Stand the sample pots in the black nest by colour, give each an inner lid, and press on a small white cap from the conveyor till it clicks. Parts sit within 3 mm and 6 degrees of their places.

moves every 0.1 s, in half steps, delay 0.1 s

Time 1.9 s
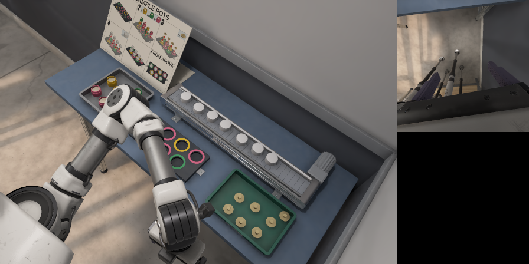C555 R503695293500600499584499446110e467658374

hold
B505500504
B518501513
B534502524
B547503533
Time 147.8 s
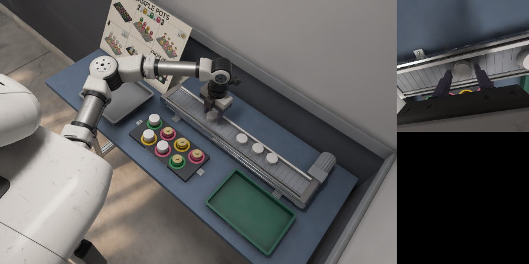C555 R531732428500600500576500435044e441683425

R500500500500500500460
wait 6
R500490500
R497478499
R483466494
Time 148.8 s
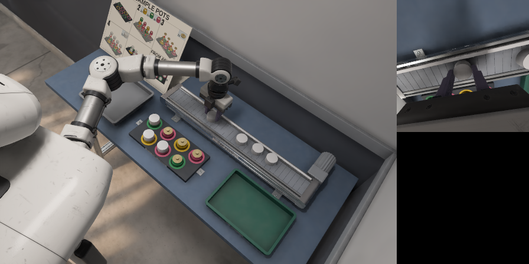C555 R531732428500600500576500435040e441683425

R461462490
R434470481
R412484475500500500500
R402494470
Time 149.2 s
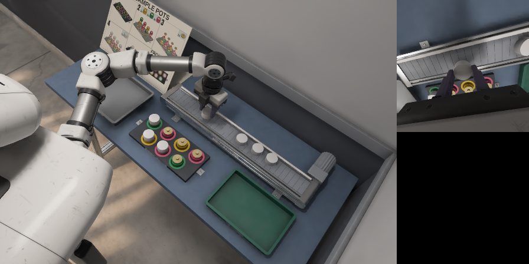C555 R524725426500600500576500435040e434679426

R399500469
R399508469
R405518471
R424532477
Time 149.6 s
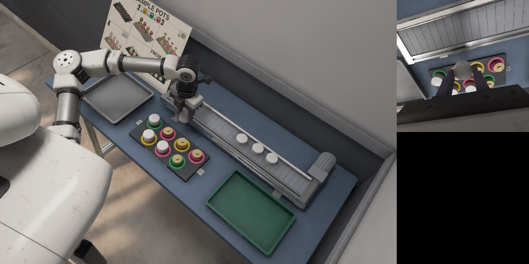C555 R503725420501600501576500435040e413679425

R446544483
R471542492
R490530497
R497516499
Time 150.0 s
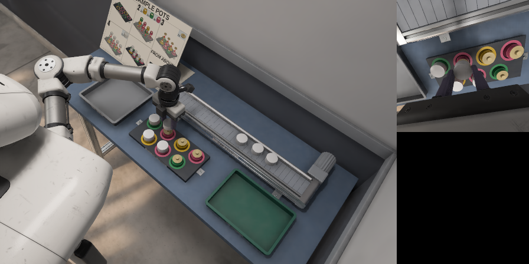C555 R491732416500600500576500435040e401684423

hold
R500500500
hold
R500502500
R500516500
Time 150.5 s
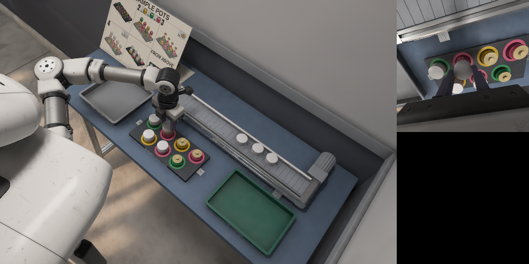C555 R491735416500600500576500435040e401685423

R499530498
R499530498
R500522500
R500516500
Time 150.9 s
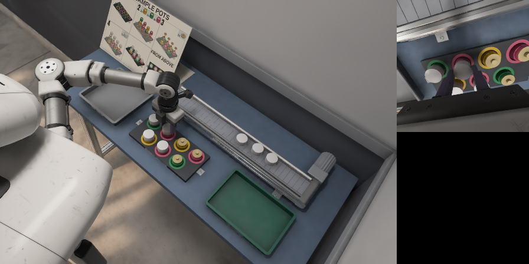C555 R491739416500600500576500435040e400687423

R500516500
R500516500
R500520500
R500520500500500500500
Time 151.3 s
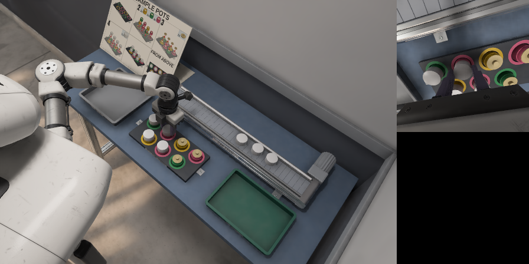C555 R490741416500600500576500435040e400688423

hold
R500510500
R500502500
R500494500
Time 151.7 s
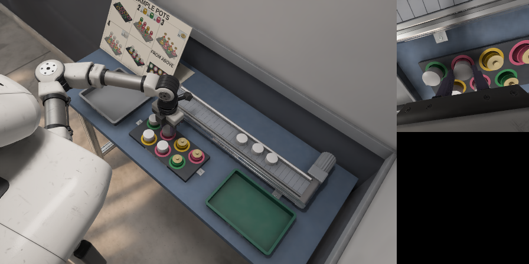C555 R490742416500600501576500435040e400688423

R500488500
R500488500
R500494500
hold
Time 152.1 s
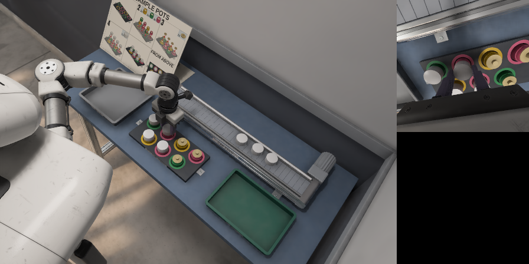C555 R490740416500600500576500435040e400687423

hold
R500506500
R500512500500500500512
hold
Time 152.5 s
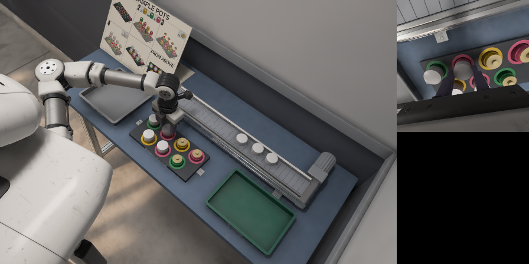C555 R490741416500600500576500435040e400687423

hold
hold
R500500500
hold
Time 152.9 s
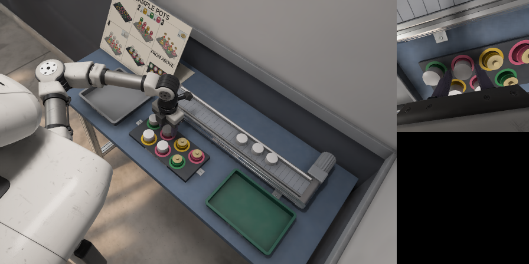C555 R490741416500600500576500435052e400688423

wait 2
R500490500
R502474499
R508452499
R518436497
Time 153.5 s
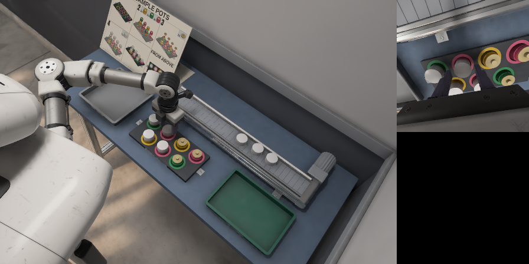C555 R491738416500600500576500435052e400687423

R547434494
R575446489
R595468484
R603486483
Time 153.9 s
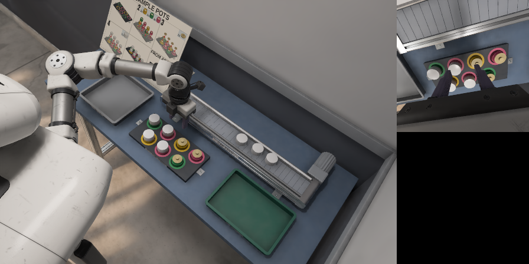C555 R502725414500600500576500435052e410679424

R607496481
R607500481
R607502481
R607502483
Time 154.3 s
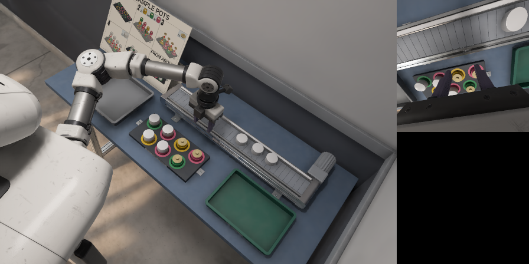C555 R525724410500600500576500435052e433677425

R607502483
R607502483
R597504485500500500500
R583506486
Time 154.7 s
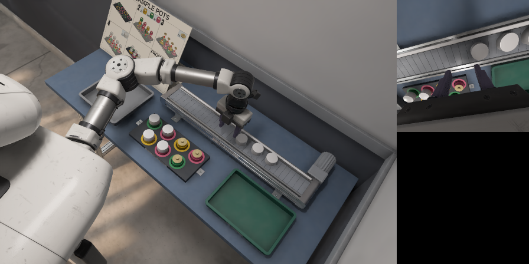C555 R545724406500600500576500435052e456677420

R556508490
R531510496
R513506499
hold
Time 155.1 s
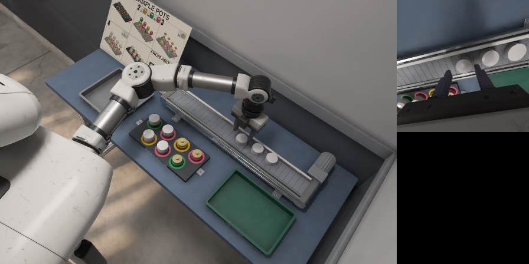C555 R558725404500600500576500435052e468678415

hold
hold
R500518500
R499534498
R499534496
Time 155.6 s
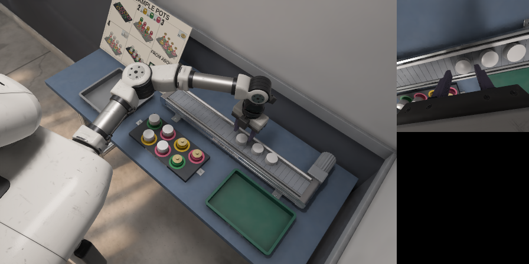C555 R558726404500600500576500435052e468678415

R499522498
R500512500
hold
hold
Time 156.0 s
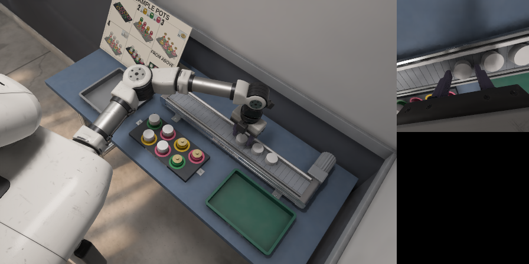C555 R558732404500600500576500435052e468681416

R500498500500500500460
R500498500500500500460
R502500499500500500460
hold
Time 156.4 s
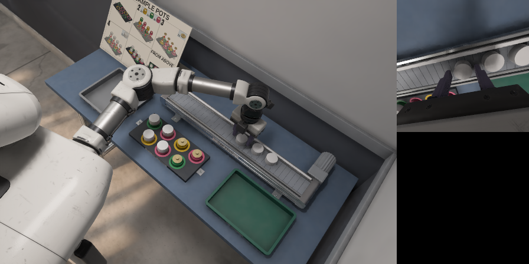C555 R558732404500600500576500435052e468681416

R500500500500500500461
hold
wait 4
R500490500
R497480499
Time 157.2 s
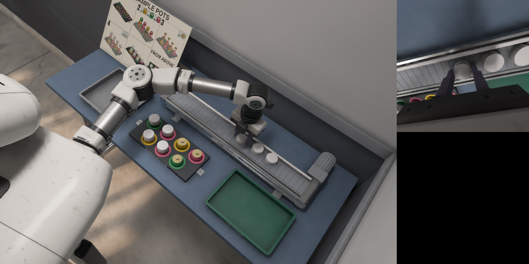C555 R558732404500600500576500435040e468681416

R483466500
R461462500
R432470502
R408484502500500500500
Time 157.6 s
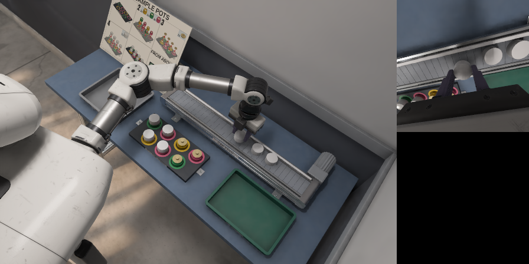C555 R554726404500600500576500435040e465678417

R397494502
R395498501
R395500501
R395502501e401510516
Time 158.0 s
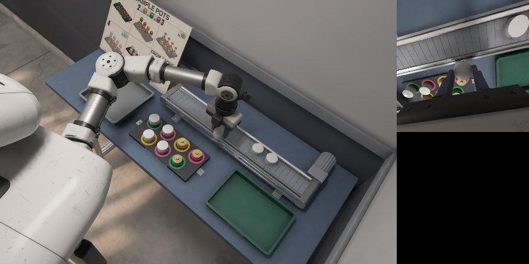C555 R534724404501600501576500435040e445676423

R397508500
R401516501
R420532500
R444544501
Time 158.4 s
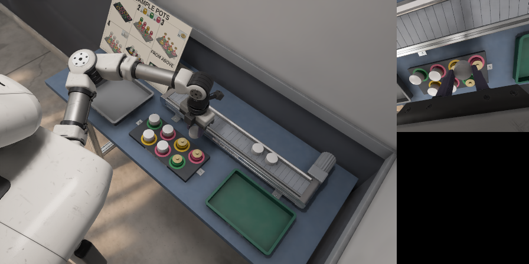C555 R515725404501600501576500435040e425678426

R472542500
R489532500500500500500
R497516499
hold
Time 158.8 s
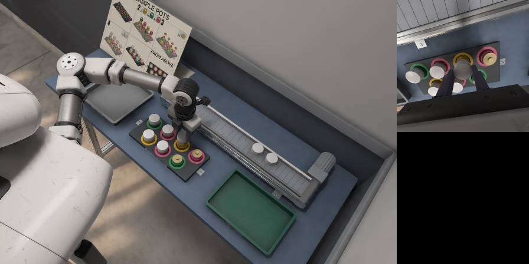C555 R505733404500600500576500435040e417682426

hold
R500516500
R499530498
R499530498
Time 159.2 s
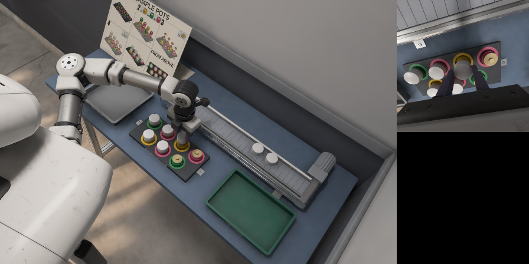C555 R505735404500600500576500435040e417683426

R500522500
R500516500
R500514500
R500516500
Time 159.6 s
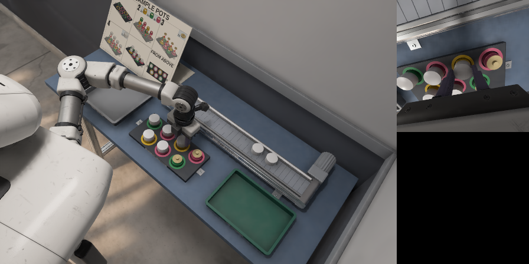C555 R504741404500600500576500435040e416686426

R500520500
R500520500
hold
R500510500
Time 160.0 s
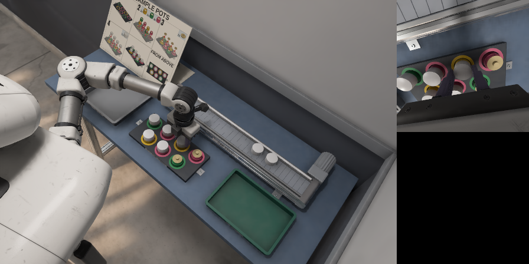C555 R504741404501600501576500435040e416686426

R500504500
R500496500
R500488500
R500488500
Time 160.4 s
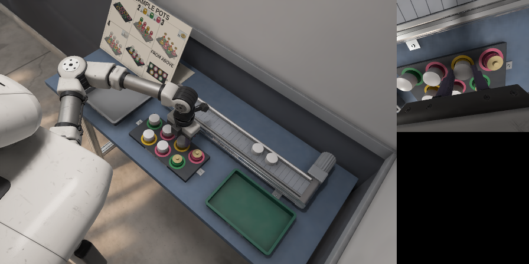C555 R505741404500600500576500435040e416686426

hold
hold
hold
R500504500
R500510500500500500513
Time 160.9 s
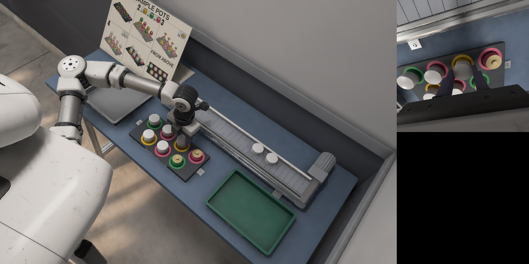C555 R505740404500600500576500435040e417685426

hold
hold
R500500500
hold
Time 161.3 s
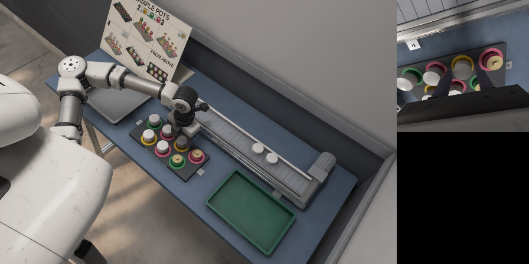C555 R505741404500600500576500435053e417686426

hold
R500490500
R500476500500498500500
R506452500500494500500
R519436499500488500500
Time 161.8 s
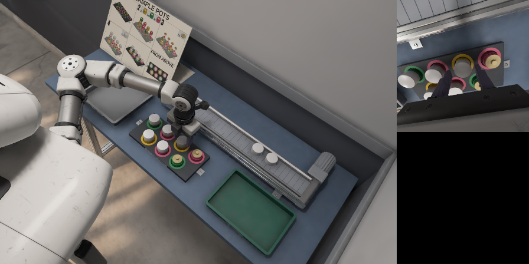C555 R505739404500600500576500436053e417685426

R549436493500480500500
R575446489500476500500
R595468485500474500500
R604488484500474500500
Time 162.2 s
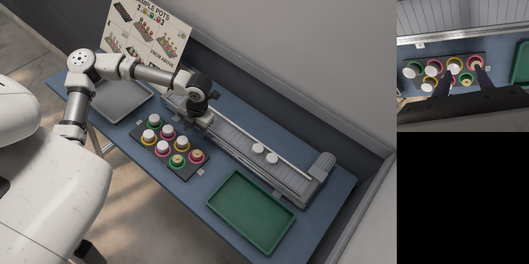C555 R514726403500600500584500446053e426677425

R605498484500474500500
R606500485500474500500
R606502485500474500500
R608502485502474499500
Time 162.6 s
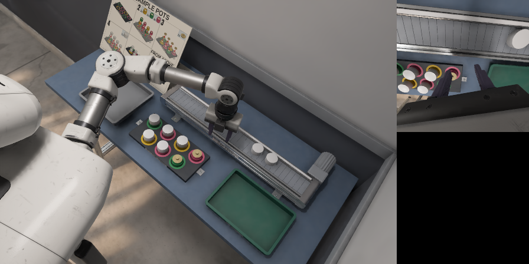C555 R539724399499600500594500465053e449674422

R608502485502474499500
R605504484502474499500
R595506485501474497500
R582506489501474497500
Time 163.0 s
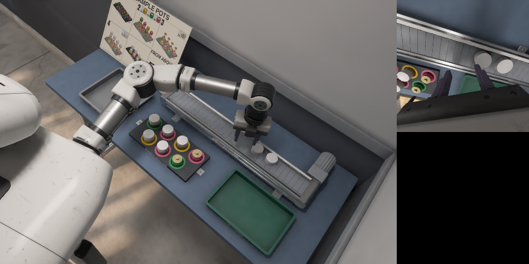C555 R558724396499600500598501481053e470674413

R556508495502478499500
R531510496502484499500
R513508499
hold
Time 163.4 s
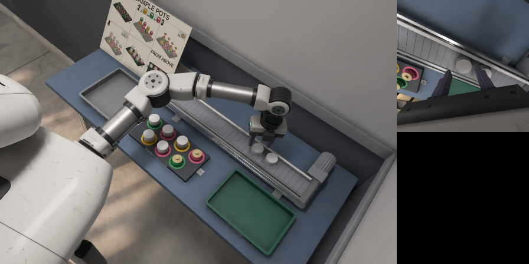C555 R571725394500600500600500497053e482676406

R501502502500498500500
hold
hold
R500516500
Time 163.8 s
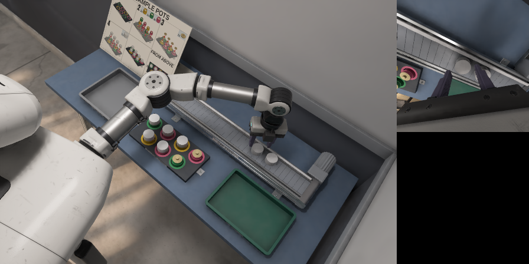C555 R572726394500600500600500499053e482676405

R500532500
R500534500
R499524498
R499510498
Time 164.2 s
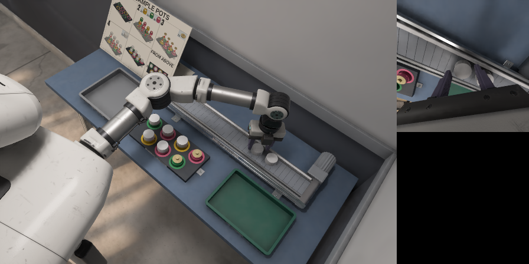C555 R572731394500600500600500499053e482678406

hold
hold
R502500499500500500460
R502500499500500500460
R500500500500500500460
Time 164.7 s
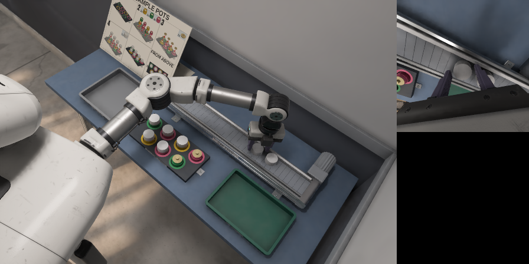C555 R572732394500600500600500499052e482679406

R498500501500500500460
R500500500500500500490
R500500500500500500490
R500500500500500500490
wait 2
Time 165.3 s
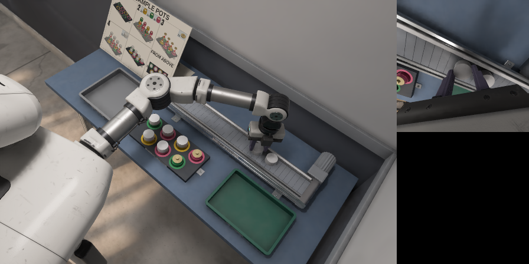C555 R572732394500600500600500499040e482679406

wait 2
R500488500
R496476500
R477464496
R453462495
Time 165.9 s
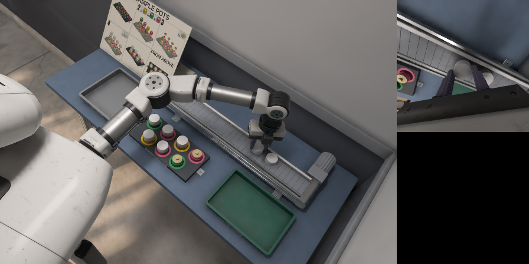C555 R571730394500600500600500499040e482678406

R422472493
R399486491
R390496488
R388498489498500501500
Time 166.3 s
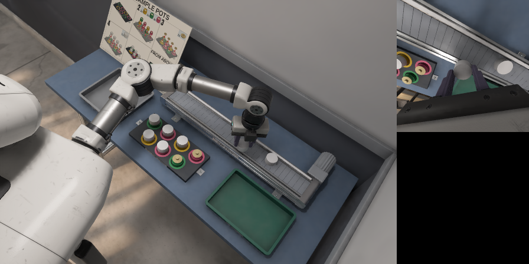C555 R554724392500600501600500499040e469673414

R388500489
R387500487
R389500486
R390500488
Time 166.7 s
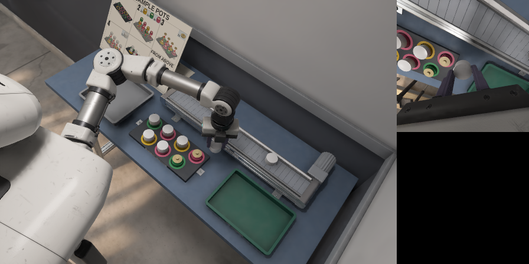C555 R530724389501600500600499499040e448671421

R390506488
R392514487
R410530491500500500500
R434546492
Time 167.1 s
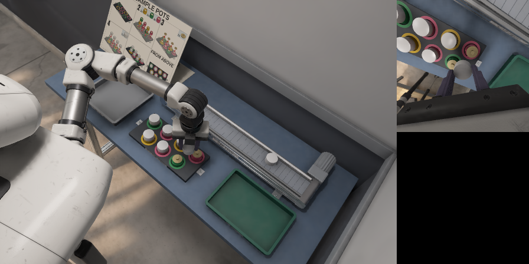C555 R508726387500600500600500499040e427671424

R465546494
R486532497
R497516499
hold
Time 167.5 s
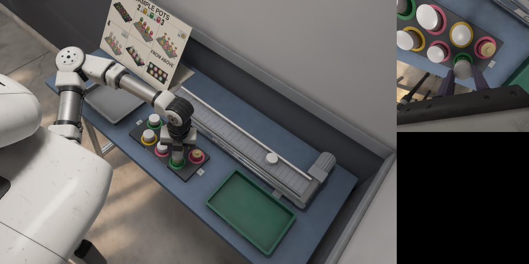C555 R501734386500600500600500499040e419675425

hold
hold
R502516499
R501530497
R501532497
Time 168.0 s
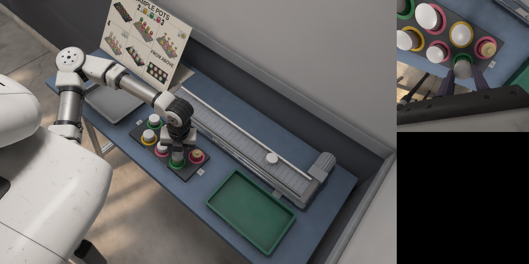C555 R501735386500600500600500499040e419676425

R500522500
R500516500
R500516500
R500516500
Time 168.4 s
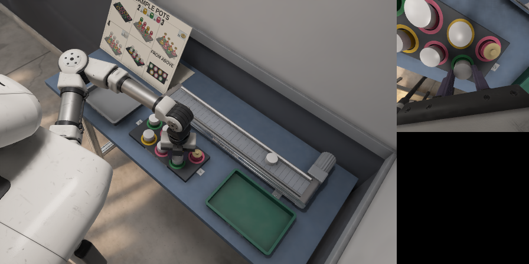C555 R501741386500600500600500499040e419678425

R500520500
R500520500
R500516500
R500508500
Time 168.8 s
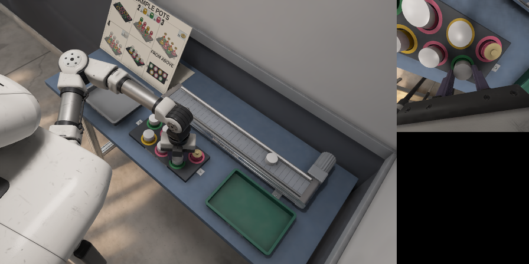C555 R501742386501600501600499499040e420679425

R500500500
R500492500
R500486500
R500486500
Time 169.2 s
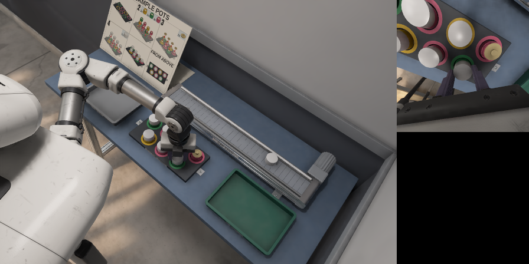C555 R501742386500600500600500499040e420678425

hold
hold
hold
R500508500
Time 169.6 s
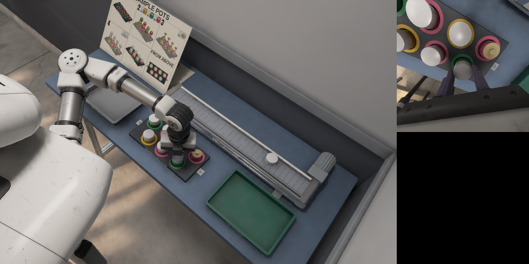C555 R501740386500600500600500499040e419678425

R500516500500500500513
hold
hold
R500500500
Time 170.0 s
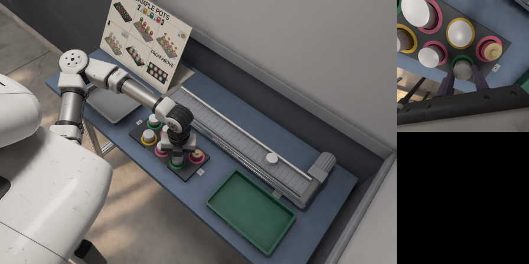C555 R501742386500600500600500499046e420678425

hold
hold
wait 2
R500488500
R501474502
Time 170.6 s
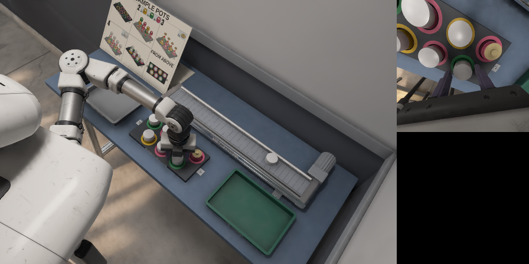C555 R501742386500600500600500499053e420678425

R507450501
R520432501
R549432500
R579446498
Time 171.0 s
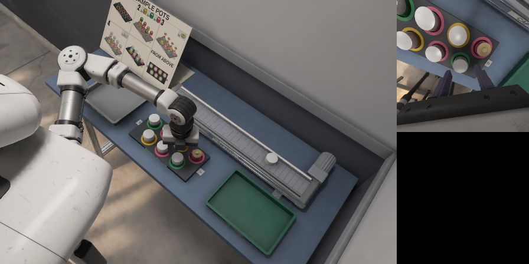C555 R504730386500600500600500499053e421674425

R598468497
R607486498
R611498498500500500500
R612500500
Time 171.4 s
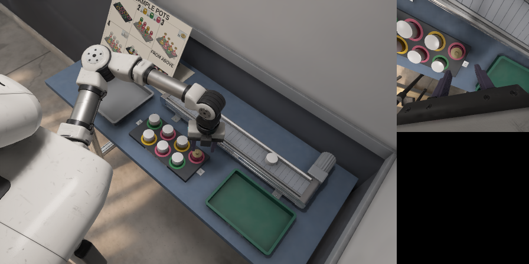C555 R525724385500600500600500499053e439670423

R612502500
R611504498
R613504498500500500500
R611504498
